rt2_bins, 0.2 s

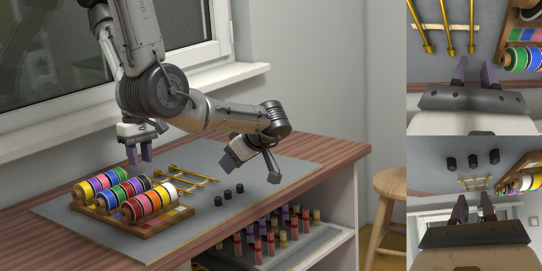R 152 49 105, -64 35 -68, -45 -89 -3, 28. L -116 146 78, 1 -8 -100, -64 -77 5, 30. Camera 453 -1286 628, -25 92 -31, 97 23 -10

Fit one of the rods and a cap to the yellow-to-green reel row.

0 121 134 119 127 138 118 178 128 129 120 138 129 145 173
